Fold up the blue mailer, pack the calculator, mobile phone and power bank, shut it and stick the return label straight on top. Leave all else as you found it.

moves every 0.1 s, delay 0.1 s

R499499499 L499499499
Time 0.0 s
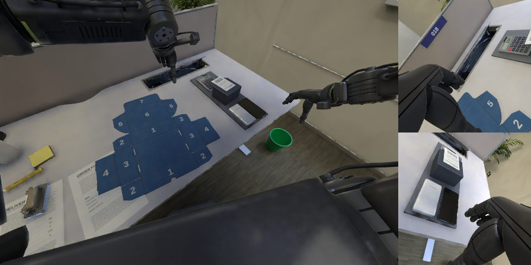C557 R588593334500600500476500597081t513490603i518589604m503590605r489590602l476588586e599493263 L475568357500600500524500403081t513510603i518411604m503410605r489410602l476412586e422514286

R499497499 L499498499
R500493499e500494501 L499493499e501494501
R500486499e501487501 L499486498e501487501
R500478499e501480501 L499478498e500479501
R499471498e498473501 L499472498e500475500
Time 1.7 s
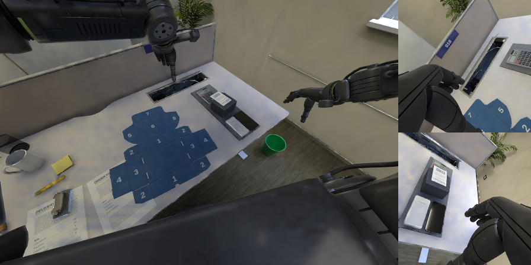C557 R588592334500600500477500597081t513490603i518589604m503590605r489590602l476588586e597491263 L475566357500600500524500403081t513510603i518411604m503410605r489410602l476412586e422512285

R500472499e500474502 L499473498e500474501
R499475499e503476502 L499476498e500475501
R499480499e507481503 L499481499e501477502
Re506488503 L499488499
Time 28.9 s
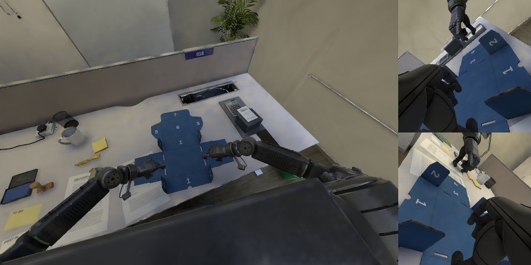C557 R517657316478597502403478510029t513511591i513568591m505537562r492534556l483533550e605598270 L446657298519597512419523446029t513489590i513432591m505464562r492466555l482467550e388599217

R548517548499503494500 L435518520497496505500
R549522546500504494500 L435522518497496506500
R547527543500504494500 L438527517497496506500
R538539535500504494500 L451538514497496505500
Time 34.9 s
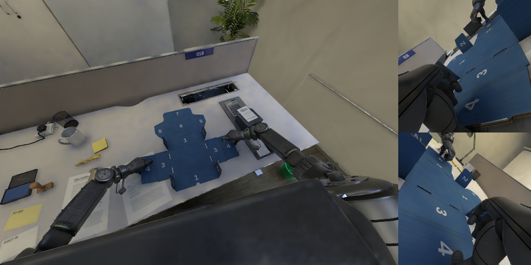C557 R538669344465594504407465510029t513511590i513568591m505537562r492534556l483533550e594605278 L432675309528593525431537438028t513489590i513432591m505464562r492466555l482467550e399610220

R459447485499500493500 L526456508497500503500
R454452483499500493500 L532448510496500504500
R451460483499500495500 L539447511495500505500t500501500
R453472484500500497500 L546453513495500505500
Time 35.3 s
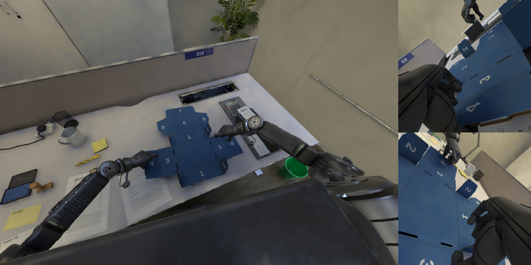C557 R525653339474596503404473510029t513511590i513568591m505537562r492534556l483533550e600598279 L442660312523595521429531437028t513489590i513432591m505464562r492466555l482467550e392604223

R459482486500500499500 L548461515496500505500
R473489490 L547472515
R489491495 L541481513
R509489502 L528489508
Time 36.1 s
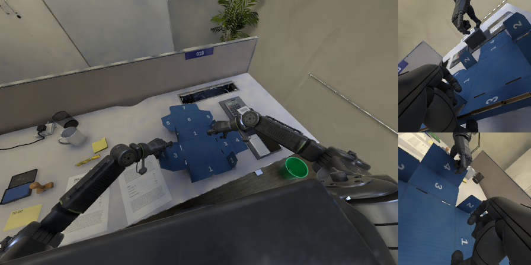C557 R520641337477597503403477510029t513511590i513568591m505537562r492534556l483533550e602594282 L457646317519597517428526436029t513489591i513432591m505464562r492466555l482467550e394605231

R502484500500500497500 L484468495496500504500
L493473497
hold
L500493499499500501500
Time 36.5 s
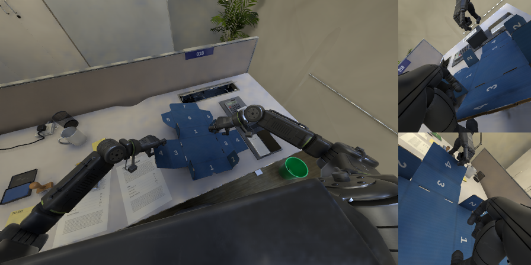C557 R521637337480598503403479510029t513511590i513568591m505537562r492534556l483533550e603592283 L453637316516598514427521435029t513489591i513432591m505464562r492466555l482467550e390601232

L500498499
Lt500499499
hold
hold
Lt500501500
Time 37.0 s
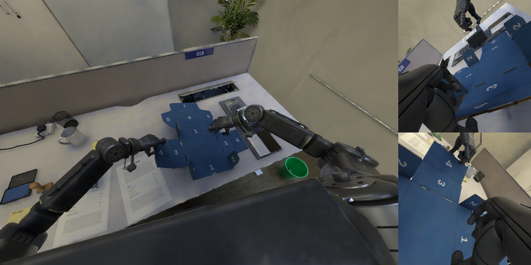C557 R521637337480598503403479510029t513511590i513568591m505537562r492534556l483533550e603592283 L453637316515598514427520435028t513488590i513432591m505464562r492466555l482467550e390601232

Lt501502503i500498504m500500503r500501501
Lt500507509i501491511m500497517r500502510l501502504
Lt499514513i502483513m499480536r498490535l501500521
Lt498518510i503485509m498454538r496467546l498480538
Lt497514504i504489502m499455525r497445536l493451533
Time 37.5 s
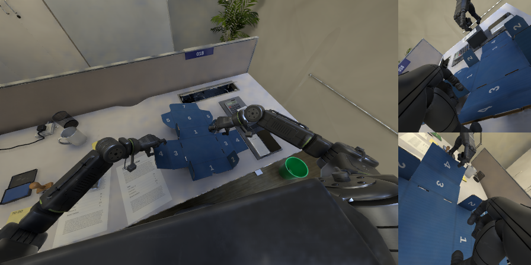C557 R521637337480598503403479510029t513511590i513568591m505537562r492534556l483533550e603592283 L453637316515598514427521435049t513499601i514418604m504456589r491466577l483470563e390601232

Lt501508500m500468508r499457516l493447516
Lt501504499m500483500r502476501l497465500
Lr501488498l500486496
Lt500501500m500495500l500495497
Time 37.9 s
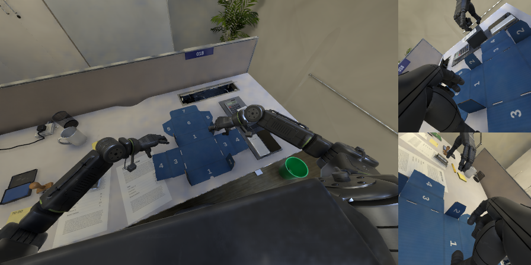C557 R521637337480598503403479510029t513511590i513568591m505537562r492534556l483533550e603592283 L453637316515598514427520435081t513510603i517411604m503414605r490416604l476417588e390601232

Ri500500501 Ll500496498
Rt500498503i500503505m500500504r500499501
Rt502493510i501510512m499503519r499499513l501498505
Rt499486513i502517512m499522537r498510534l500501523
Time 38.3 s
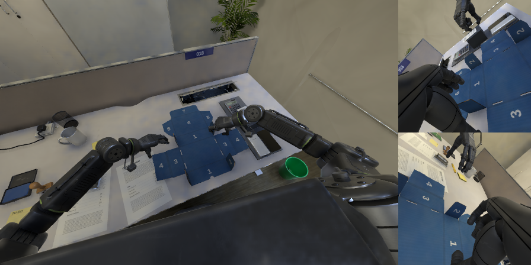C557 R521637337480598503403479510031t513510592i513570594m505536565r492533556l483533550e603592283 L453637316515598514427520435081t512511603i517411604m503410605r489410603l477413586e390601232

Rt500482510i503517507m499543538r497540545l497522539
Rt501486504i502508503m501550524r498550534l492549532
Rt500493500i502501501m499535507r499546514l493553514
Rt499497499i502501500m499517499r501522500l496533499
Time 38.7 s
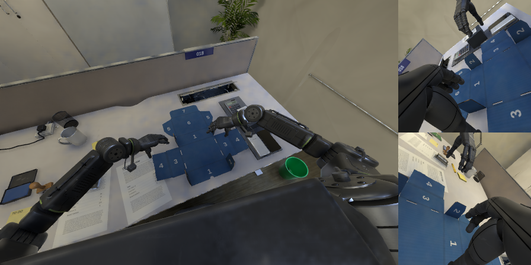C557 R521637337480598503403479510080t514492604i516588604m504580606r489572604l478562592e603592283 L453637316515598514427520435081t512511603i517411604m503410605r489410603l476412586e390601232

Rm499505499r500512498l500513496
Rl501505497
hold
Rr500501500
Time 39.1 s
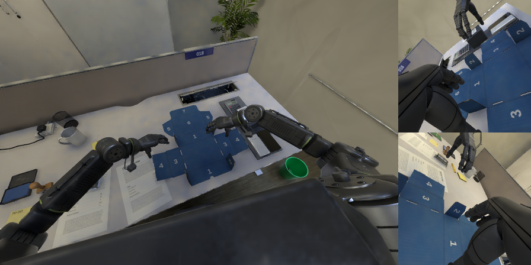C557 R521637337480598503403479510081t513490603i518589604m503589605r489590602l477585587e603592283 L453637316515598514427520435081t512511603i517411604m503410605r489410603l476412586e390601232

hold
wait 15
R493505495499503498500t500506501i500495501m500495500r500495500l500497502 L508501493502501501500t500490501i500510501m500506500r500506500l500504502
R486511492499507496500 L517503486504503503500t500484501i500515501m500511500r500511500l500508504
R480516489499510495500i500495501m500495500r500495500 L523505481505504505500t500485501i500515501m500512500r500511499l500508504
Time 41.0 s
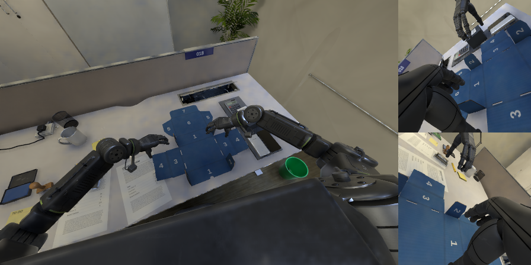C557 R520639336481598502403481513079t513494604i518585605m503586605r489586602l477584588e603592283 L455638314514598515426521436072t512502604i517420605m503416605r489415603l477416588e391602232

R479517488499511495500t500505501m500499500 L525505479506504505500t500488500i500513500m500512500r500510499l500506503
R479518489499511495500t500500501m500498500 L526505479506504505500t500488500i500513500m500512500r500511500l500507503
R479518490498511495500t500499500m500499500r500499500 L526506479506505505500t500494500i500507500m500512500r500512500l500509502
R479520491498511495500 L526506479506505505500t500494500i500505500m500511500r500512500l501511501
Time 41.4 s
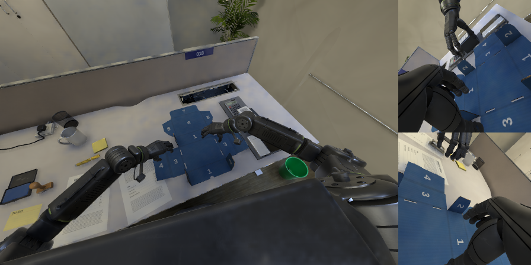C557 R513645333488599503404488526075t513496605i518583606m503583605r489584602l477584588e599597283 L463640308509597521422520441043t512488605i517435605m503431605r489429602l476425592e394605229

R480520491498511495500 L526506479506505505500t500496500i500502500m500505500r500505500l500510500
R481522491499510495500 L526506479506505505500t500497500m500503500r500504500l500503499
R483523492499510495500 L526505479507505505500t501500500l500503500
R485525494499511495500 L526506479506504505500t501495499i500504499m500503499l500501500
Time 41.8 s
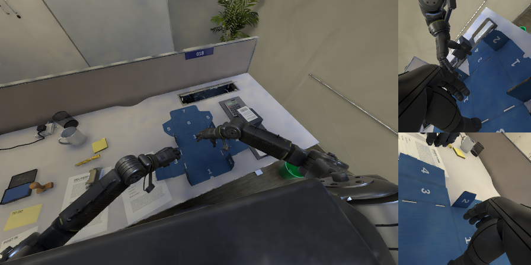C557 R507652331494600501407494537076t513495604i518583606m503583605r489584602l477584588e593604281 L472642302505596528417519447036t513485605i517437605m503437605r489436602l477434592e398610226

R488526495499511495500 L526506479506504505500t500499500i500501500m500501500
R492527496499509495500 L525507480506505506500t500494499i500503500m500502500
R496528498499506496500 L525509480506505506500t499501500i500498500m500499500
R498529498 L522515481506505505500m500499500
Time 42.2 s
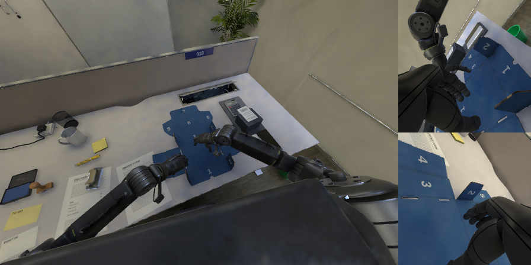C557 R504661330499600500412499547076t513495604i518583606m503583605r489584602l477584588e587609279 L480644296500594534414517453030t513481604i517439605m503438605r489437602l477435592e404614222

R499529499500502499500 L519520483506505505500i500498500m500499500
R500527499 L514525486506505505500
R500525499 L509528489506504505500
R500521499 L505531492505503504500
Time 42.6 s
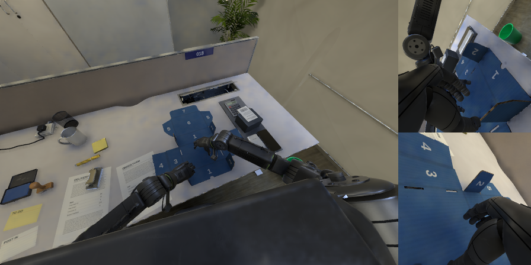C557 R504671330500600500412500548076t513495604i518583606m503583605r489584602l477584588e584612278 L485652291497591541410515458034t512484604i517437605m503437605r489437602l477435592e408616218

R500517499 L503531494504503503500t500498500i500502500m500502500r500503500l500503500
R500513499 L502532494t500496500i500504500m500505500r500505500l500505500
R501510499 L502530495i500504500r500505500l500505500
R500508499 L501521496t500496500i500504500m500505500r500505500l500505500
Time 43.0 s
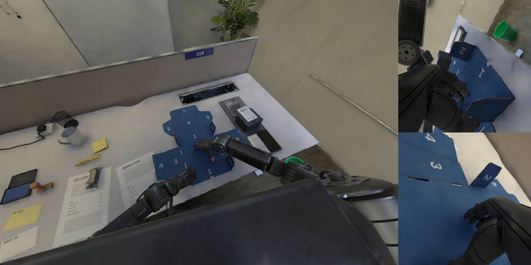C557 R504676330500600500412500548076t513495604i518583606m503583605r489584602l477584588e582613277 L486662290495590544409514461027t512481604i517441605m503441605r490441602l477439592e410617215

R500506499 Lt500497500i500504500m500505500r500505500l500505500
R500506499 L500504499t500497500i500504500m500505500r500505500l500505500
Lt500497500i500504500m500505500r500505500l500505500
Lt500497500i500504500m500505500r500505500l500505500
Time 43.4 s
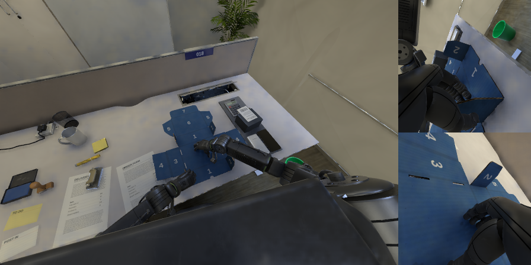C557 R503677330499600501413499548076t513495604i518583606m503583604r489584602l477584588e582613278 L486665290495590544409514461019t513477604i517445605m503447605r490447602l476445592e411618215

Lt500497500i500504500m500505500r500505500l500505500
Rt500501501m500501502 Lt500497500i500504500m500505500r500505500l501505500
L500499500t500496500i500504500m500505500r500505500l501506500
Lt500496500i500504500m500505500r500505500l500506500
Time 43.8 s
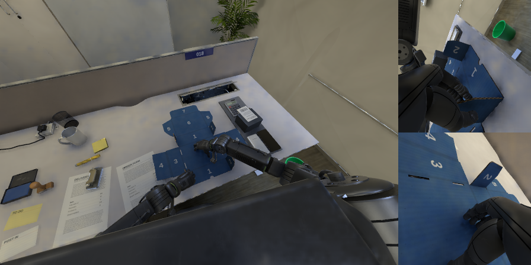C557 R503677330499600501413499549075t513495605i518583606m503582605r489584602l477584588e582613278 L486665290495590544409514461010t513474604i517450605m503453605r489453602l477451592e411618215

Rt500502500 Lt500496500i500505500m500505500r500505500l500505500
Lt500496500i500505500m500504500
Rm500502502 Lt500496500i500505500
Lt500499500i500502500m500501500r500503500l500502500
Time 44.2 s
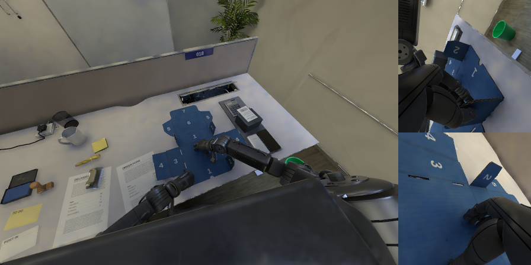C557 R503676330499600501413498549075t513495604i518583606m504582605r489584602l477584588e582613278 L486665290495590544409514461002t513471605i517455605m503457606r489457603l477456592e411618215

L498498505496500498500t501494498i500502499m500502499r500504500l500503500
L496494512489501496500t501489496i500503498m500503498r500503499
L493491520483502493500t501488496i500504498r501503498
Rm500502501 L492490524479503491500t501488496m500504498r501504498l500502500
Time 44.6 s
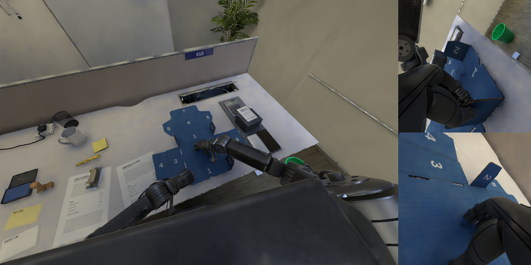C557 R503676331499600502413498549075t513496605i518583606m503583606r489584602l477584588e582613278 L485664292499594535409514461000t513470604i517458604m503458605r489458603l477459592e408617222

Rt500501500 L491490527477504490500r501503499
L491493529476504490500
Rm501500501 L491496530476503490500t499489496m501503499l501501499
Rt500499500 L491499531476503490500e501488543
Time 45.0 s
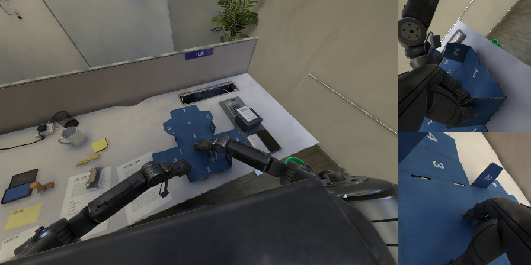C557 R503676331499600502413498549074t512497605i518583606m502585606r489584602l477584588e582613278 L483661300511599510409514461000t514469604i518458604m503458605r489458603l477460592e403611239

Rm502499501 L491502529478503491500t498490497
Rm502498501 L493504525482502492500
L495505520485502493500
Rt500498500 L495506517486501494500
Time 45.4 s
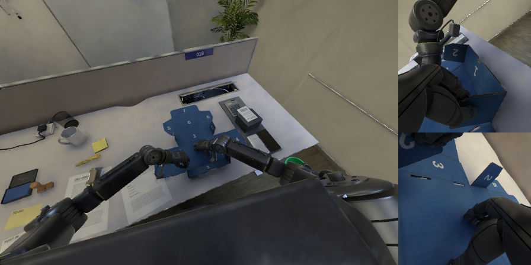C557 R503677331499600501413498549075t513497605i518583606m503585605r489584602l477584588e582613278 L481661307520597487409513461000t514469604i518458604m504458605r489458603l477461591e405609249

Rm502498501 L495508517488501494500
Rt500498499 L494512519490501495500t497491497r501504498l500499500
Rt500499500m502499501 L493516520493501497500
Rt500505500i500498500m501499500 L494520518
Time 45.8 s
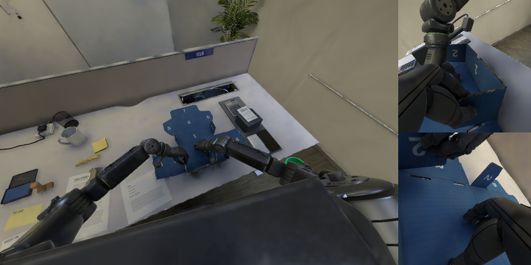C557 R503677331499600501413498549075t513496605i518583606m503584605r489584602l477584588e582613277 L479664312525594475409514461000t514469604i518458604m504458605r490458603l477460591e410609255

Rt500510502i500495501m501497501 L496518513
Rt500510501m501497500
Rt500509501 L499507503
Rt500507501i500498500
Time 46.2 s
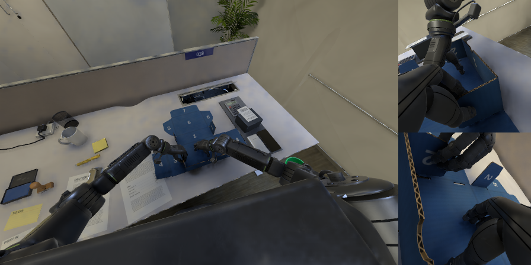C557 R503677330500600501413499549073t513497605i517581606m503585605r489584602l477584588e582613277 L478668315525593473409514461000t513469604i518457604m504458605r490458603l477460591e413610258

hold
Rt500505501i500499500m500497501
R501503498t500504501m500498501 Lt499490497i500504499m500504498l500499500
R501490498497501497500t500502500i500501500 Lt500488496i499505498m500505498r500505497
R500475498495503494500t500498500i500503500m501500501r500502500l500501499 Lt500487496
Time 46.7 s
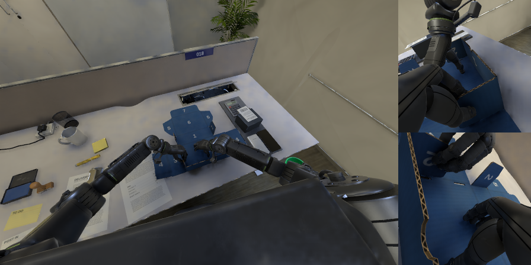C557 R503677330500600500413500549072t512498605i517581606m503585605r489584602l477584588e582613278 L478668315525593474409514461000t513469604i518457605m503458606r490458603l477459591e413610258

R499460499493505490500t500494499i500505499m501501500l500502499
R500454497491507487500r500502500 Lt500487495i500505498
R503458488490509484500
R507466477489509483500e498491517
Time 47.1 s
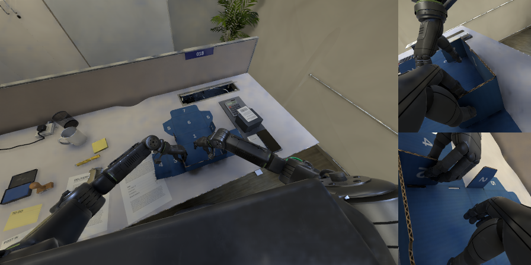C557 R504665329511599492416513553079t512494605i517585605m504585605r489586602l477585587e581611281 L478668315525593474409514461000t513469604i517458604m503458606r489458603l477459591e413610257

R511479468489509483500e502488518
R513493464489509484500e505486518
R511513471492507488500e505487516
R507528481e502489513
